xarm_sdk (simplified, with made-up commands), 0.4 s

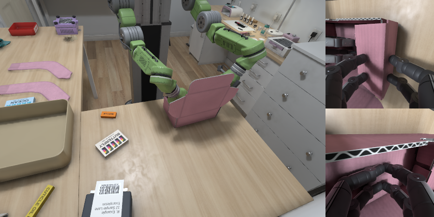R 529 4 14, 10 58 -81, -10 82 57, 0, tips 18 2 142, 18 11 148, -18 9 148, -18 -2 146. L 534 119 69, 2 -48 -88, -3 88 -48, 34, tips 19 22 146, 18 -28 148, -18 -28 148, -18 21 147. Base. Camera 972 -339 566, -63 30 -71, 35 93 8
right.set_servo_cartesian([529.4, 4.3, 13.8, 145.0, 8.1, -178.8])
right.set_gripper_position(0)
right.move_thumb(18.1, 1.7, 142.5)
right.move_index(18.4, 11.1, 148.3)
right.move_middle(-18.4, 8.8, 148.0)
right.move_ring(-18.4, -2.1, 146.0)
left.set_servo_cartesian([534.3, 118.8, 69.3, -151.5, 0.5, -178.0])
left.set_gripper_position(229)
left.move_thumb(18.7, 21.8, 146.2)
left.move_index(18.4, -28.2, 148.2)
left.move_middle(-18.4, -28.5, 148.2)
left.move_ring(-18.4, 20.8, 146.6)
base.move(0.0, 0.0, 0.0)

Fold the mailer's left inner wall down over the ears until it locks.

right.set_servo_cartesian([527.5, 4.7, 7.7, 145.0, 7.9, -178.7])
right.move_thumb(18.1, -0.1, 143.5)
right.move_index(18.4, -2.7, 142.5)
right.move_middle(-18.4, -4.1, 142.2)
right.move_ring(-18.4, 7.0, 142.1)
left.set_servo_cartesian([533.8, 115.5, 66.3, -166.5, 7.9, -176.7])
left.set_gripper_position(93)
left.move_thumb(18.7, 20.8, 147.2)
left.move_index(18.4, -20.0, 145.7)
left.move_middle(-18.4, -23.0, 146.2)
left.move_ring(-18.4, 20.9, 145.7)
base.move(0.1, 0.1, 0.0)
